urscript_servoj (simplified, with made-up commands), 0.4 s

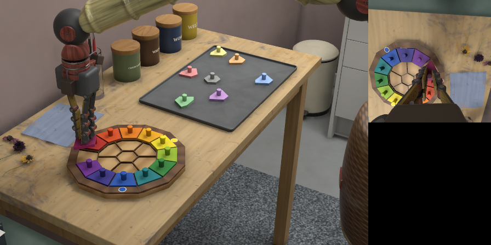R joints -8 58 11 45 0 65 -68, 839 116 944, 1 0 -100, 97 -24 1, 13. Torso joints 263. Base. Camera 339 1233 1721, 18 -83 -53, -98 -21 0
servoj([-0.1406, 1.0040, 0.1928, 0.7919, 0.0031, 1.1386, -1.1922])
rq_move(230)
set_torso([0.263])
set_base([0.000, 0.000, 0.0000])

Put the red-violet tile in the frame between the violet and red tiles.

servoj([-0.1411, 1.0118, 0.1991, 0.7922, 0.0026, 1.1220, -1.1908])
rq_move(254)
set_base([0.000, 0.000, -0.0001])
